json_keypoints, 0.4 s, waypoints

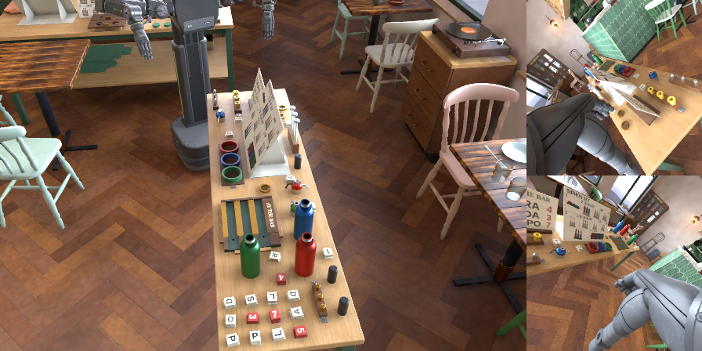R 460 -409 341, 0 0 -100, 100 0 0, 81, tips 13 -10 103, 18 89 104, 3 90 105, -11 90 102, -24 88 86. L 540 229 339, 0 0 -100, -87 50 0, 81, tips 13 10 103, 18 -89 104, 3 -90 105, -11 -90 102, -24 -88 86. Base. Camera 2533 -850 1312, -66 35 -66, 47 88 -1
{"right": {"points": [459.4, -408.4, 460.7, 409.3, -408.7, 340.6, 509.9, -408.6, 340.8], "thumb": [12.6, -10.4, 103.3], "index": [17.7, 89.1, 104.2], "middle": [3.3, 89.7, 105.3], "ring": [-10.5, 90.0, 102.1], "little": [-23.6, 87.9, 85.7]}, "left": {"points": [539.8, 229.9, 459.5, 496.0, 254.6, 339.5, 583.2, 204.4, 339.5], "thumb": [12.7, 10.4, 103.3], "index": [17.7, -89.1, 104.2], "middle": [3.3, -89.6, 105.2], "ring": [-10.5, -90.1, 102.1], "little": [-23.7, -88.0, 85.7]}, "base": [0.0, 0.0, 0.000]}

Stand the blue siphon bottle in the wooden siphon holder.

{"right": {"points": [459.6, -409.5, 460.3, 409.6, -409.6, 340.2, 510.2, -409.5, 340.4], "thumb": [12.5, -10.3, 103.3], "index": [17.8, 89.0, 104.3], "middle": [3.3, 89.6, 105.3], "ring": [-10.6, 89.9, 102.2], "little": [-23.6, 87.9, 85.8]}, "left": {"points": [540.0, 228.8, 459.5, 496.3, 253.7, 339.5, 583.4, 203.5, 339.5], "thumb": [12.7, 10.3, 103.3], "index": [17.7, -89.0, 104.3], "middle": [3.3, -89.5, 105.2], "little": [-23.7, -87.9, 85.7]}, "base": [4.9, -51.1, 0.071]}
